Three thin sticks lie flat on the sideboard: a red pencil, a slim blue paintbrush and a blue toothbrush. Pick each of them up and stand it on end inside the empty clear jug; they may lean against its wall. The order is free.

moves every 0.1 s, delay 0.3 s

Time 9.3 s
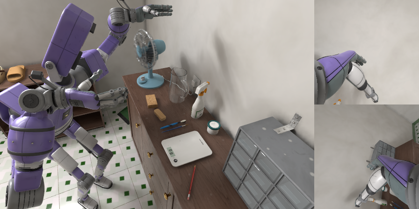C540 R466588378566487574574520436096t515488623i521606624m504606625r487607622e401651320 L511564491587494451451500413096t515512623i521394624m504394625r487393622e442614548

hold
Lm500502500
Li498500500m500519499r500511501
Li496500500m500544485r500542494
Li495500500m502554462r502563467
Lm502540457r503550448
Li498500500m502517470r502522457
Lr501502478
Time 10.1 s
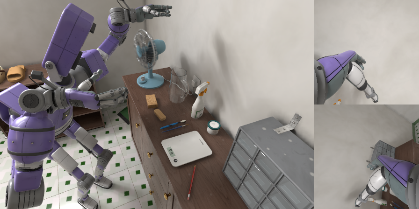C540 R466588378566487574574520436096t515488623i521606624m504606625r487607622e401651320 L511564491587494451451500413085t515512623i518395624m504429617r487424620e442614548

Lm500501494r500500492
Li500501500m500500495r500500496
L502502499499501500500t500494501i500506501r500500498
L505506498497504499500t500489501i500511501
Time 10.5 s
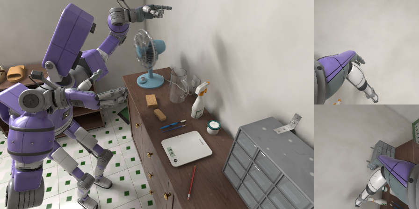C540 R466588378566487574574520436096t515488623i521606624m504606625r487607622e401651320 L511564491587494451451500413071t515512623i515395624m506457578r490460569e442614548

L509512496494506498500t500488501i500514498
L513516494493508497500t500489499i500514492
L516522490492510497500t500489493i500514484
L519530486491513496500t500487485i500511486
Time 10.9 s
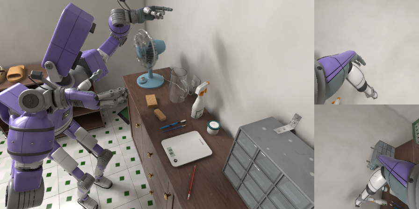C540 R466588378566487574574520436096t515488623i521606624m504606625r487607622e401651320 L512565490585491448448498415058t515504624i515404625m506457574r490460566e443616548

L521536482492514496500t500490484i501510491
L522542479495514496500t501491489i502510497
L519544476498512496500t501489495i501510499
L516543474501510496500t501490498i501507500
